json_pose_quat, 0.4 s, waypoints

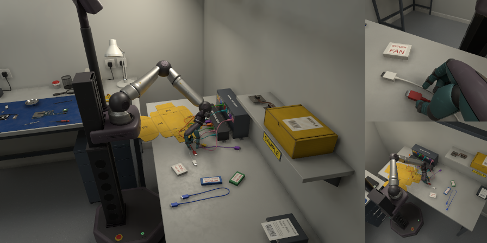R 438 -147 885, 6 -50 -86, -99 -11 0, 13, tips 15 26 124, 15 66 126, 7 43 74, -10 40 66, -21 39 60. Base. Camera 202 -1346 1819, 13 84 -53, 98 -17 -4
{"arm": {"position": [0.438, -0.147, 0.885], "rotation": [0.174, 0.720, -0.644, 0.194], "gripper": 0.013, "thumb": [0.015, 0.026, 0.124], "index": [0.015, 0.066, 0.126], "middle": [0.007, 0.043, 0.074], "ring": [-0.010, 0.040, 0.066], "little": [-0.021, 0.039, 0.060]}, "base": [0.000, 0.000, 0.000]}

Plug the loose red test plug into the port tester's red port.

{"arm": {"position": [0.438, -0.155, 0.865], "rotation": [0.173, 0.720, -0.643, 0.194], "thumb": [0.015, 0.027, 0.124], "little": [-0.022, 0.039, 0.059]}}
